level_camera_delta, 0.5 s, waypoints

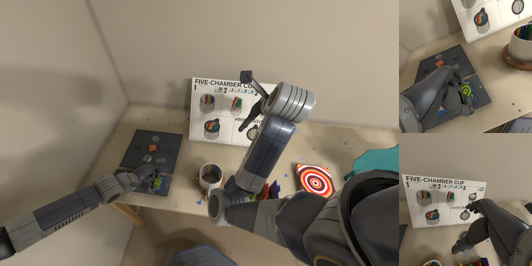R 167 420 404, -31 93 20, 59 2 81, 96, tips 15 -12 123, 21 106 124, 4 106 125, -13 107 122, -28 104 102. L -171 695 297, 33 94 -5, -14 0 -99, 22, tips 17 -21 107, 17 -71 108, 6 -43 68, -10 -41 61, -21 -40 56. Base. Camera 1516, 0 78 63, 100 0 0

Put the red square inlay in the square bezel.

R500500500500500500500 L500500500500500500506t499504500i499495500m500500504r500501503l500501502 B500500500
